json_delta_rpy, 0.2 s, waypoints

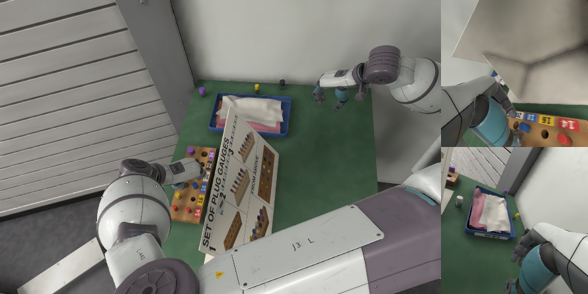R 442 -101 88, 0 -1 -100, 100 9 0, 36, tips 21 29 154, 30 86 154, 6 86 154. L 575 435 82, 18 -11 -98, 22 97 -7, 14, tips 22 -34 154, 23 -82 155, 9 -54 93. Base. Camera 122 564 945, 47 -27 -84, -68 -72 -14

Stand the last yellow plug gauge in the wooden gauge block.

{"right": {"position": {"x": 0.7, "y": -0.2, "z": -0.6}, "thumb": {"thumb_x": 0.3, "thumb_y": -0.1, "thumb_z": -0.5}, "index": {"index_x": -0.1, "index_y": 0.1, "index_z": 0.0}, "middle": {"middle_x": 0.3, "middle_y": -0.3, "middle_z": 0.0}}, "left": {"position": {"x": 2.9, "y": -2.7, "z": 2.0}, "thumb": {"thumb_x": -0.2, "thumb_y": -0.1, "thumb_z": 0.0}, "index": {"index_x": -0.6, "index_y": -0.2, "index_z": -0.1}, "middle": {"middle_x": -0.8, "middle_y": 0.2, "middle_z": -0.6}}, "base": {"forward": -0.9, "left": -0.2, "turn_left": 0.0}}
